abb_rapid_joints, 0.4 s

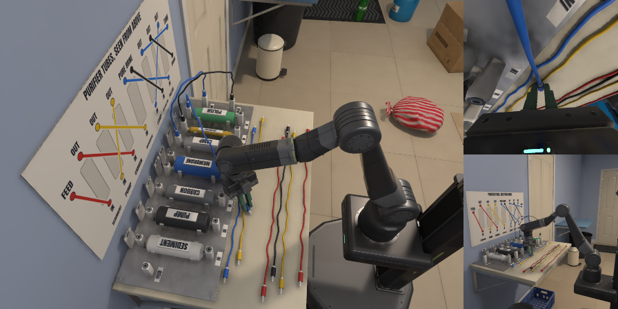R joints -8 40 67 21 89 51, 557 89 25, -31 32 -89, -73 -69 0, 13. Torso joints 325. Base. Camera 512 620 999, 11 -60 -79, -99 -17 0
MoveAbsJ [-7.9,40.4,67.2,21.4,88.8,50.9], vmax, fine, tool0;
g_MoveTo 13.3;
Set_torso [325.0];
Set_base [0.0,0.0,0.0];

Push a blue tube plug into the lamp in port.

MoveAbsJ [-9.7,34.8,67.3,15.9,88.2,52.9], vmax, fine, tool0;
g_MoveTo 0.0;
